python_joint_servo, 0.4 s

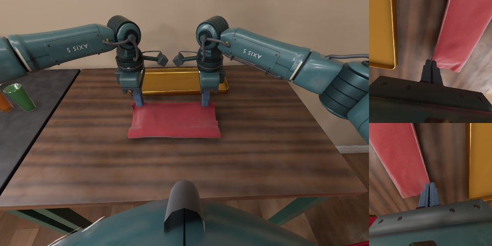R joints 82 16 -80 72 -99 95 -36, 539 -66 59, -1 0 -100, 100 1 -1, 2. L joints 91 28 -93 79 -89 88 -38, 536 143 61, -1 1 -100, -100 -3 1, 2. Torso joints 327. Base. Head 0 48. Camera 108 0 433, 67 0 -74, 0 -100 0
right.servo_j([1.437, 0.284, -1.400, 1.249, -1.727, 1.665, -0.630])
right.gripper.move(0.002)
left.servo_j([1.581, 0.497, -1.628, 1.380, -1.555, 1.536, -0.662])
left.gripper.move(0.002)
torso.move(0.327)
base.move(0.000, 0.000, 0.000)
head.move(0.000, 0.838)

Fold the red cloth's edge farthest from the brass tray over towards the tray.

right.servo_j([1.419, 0.242, -1.418, 1.141, -1.752, 1.621, -0.695])
right.gripper.move(0.000)
left.servo_j([1.549, 0.454, -1.638, 1.277, -1.578, 1.503, -0.721])
left.gripper.move(0.003)
